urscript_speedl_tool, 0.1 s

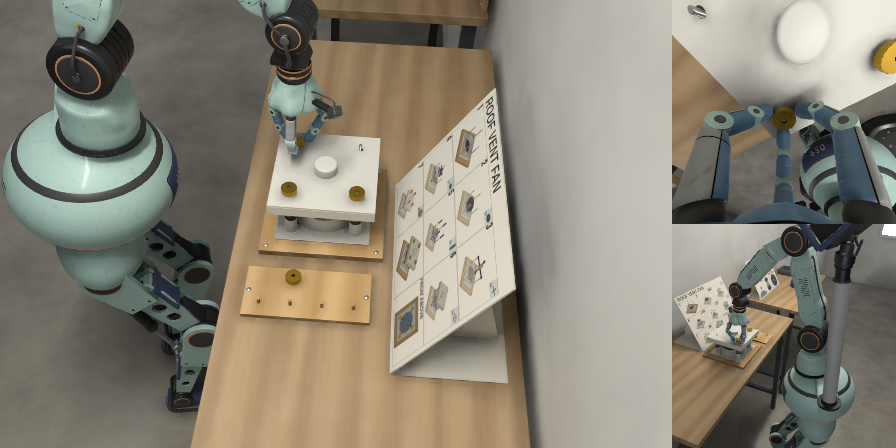R -60 938 992, 0 100 0, -93 0 -36, 31, tips 0 -23 146, 20 11 147, -20 11 146. Base. Camera 1071, 1 77 64, 100 -1 0

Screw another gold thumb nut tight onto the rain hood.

speedl(in_tool([0.000, 0.000, 0.000, -0.01, 0.00, -2.23]), a=5)
rq_move(198)
set_thumb([0.000, 0.000, 0.000])
set_index([0.000, 0.000, 0.000])
set_middle([0.000, 0.000, 0.000])
set_base([0.000, 0.000, 0.00])
